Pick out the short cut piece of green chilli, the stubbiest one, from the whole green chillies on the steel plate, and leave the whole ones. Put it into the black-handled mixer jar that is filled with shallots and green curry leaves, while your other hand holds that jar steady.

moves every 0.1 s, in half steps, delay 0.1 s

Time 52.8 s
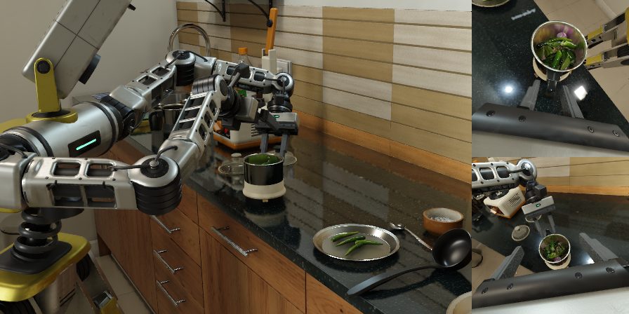C517 R502582597543553574587500450110e457582495 L514614625481581444405500533040e454555664

L502492507
L506478518500500500508
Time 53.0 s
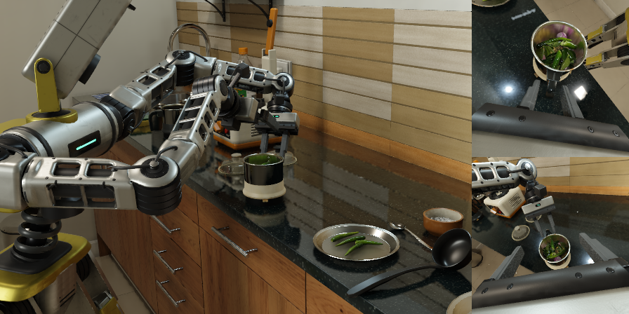C517 R502582597543553574587500450110e457582495 L514613625481581444405500533040e454555664

L511462529
L513450538500500500529
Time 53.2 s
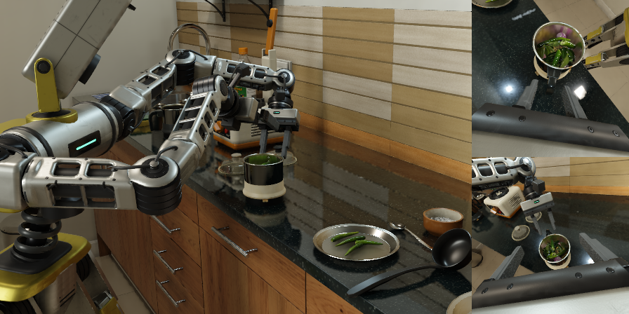C517 R502582597542553574587500450110e457582495 L515609628481581444405500532048e454554663

L514438541
L515430539500500500524
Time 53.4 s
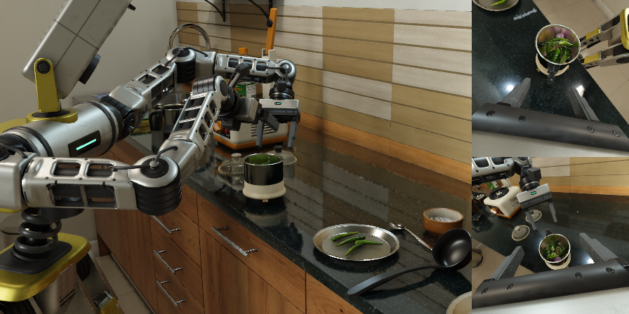C517 R502582597542553574587500450110e457582495 L517603633481581444405500532077e455552662

L513434535
L511442529500500500509
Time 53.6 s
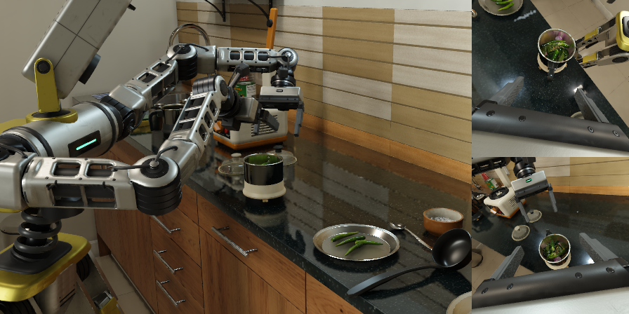C517 R502582597542553574587500450110e457582495 L518595637481581444405500532100e457550660

L507456521
L505470514
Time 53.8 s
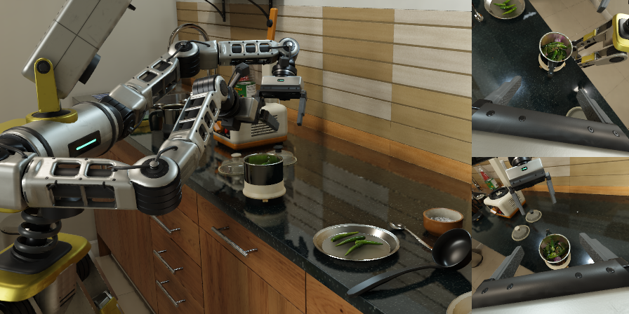C517 R502582597542553574587500450110e457582495 L519590639481581444405500532110e458548658

L502484507
hold
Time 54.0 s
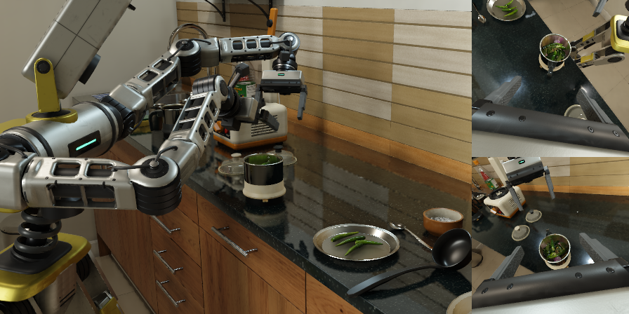C517 R502582597542553574587500450110e457582495 L519588640481581444405500532110e459548657

hold
hold
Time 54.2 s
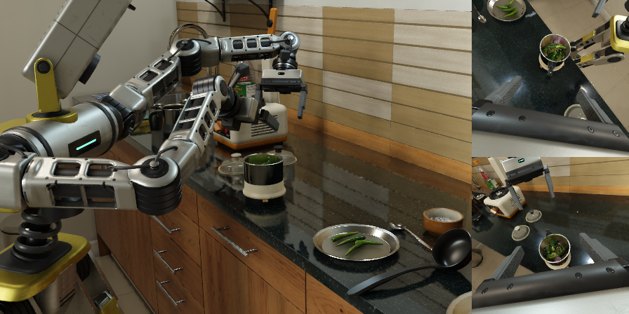C517 R502582597542553574587500450110e457582495 L519588640481581444405500532110e459548657

hold
hold
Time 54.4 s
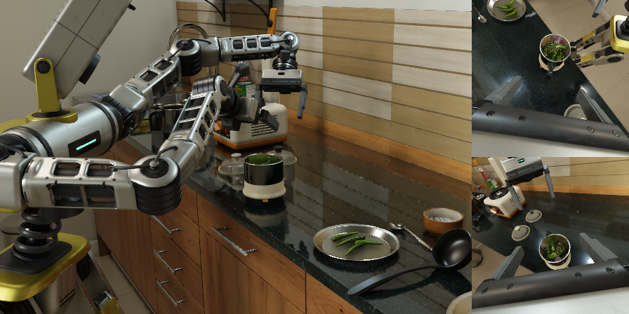C517 R502582597542553574587500450110e457582495 L519588640481581444405500532110e459548657

hold
hold
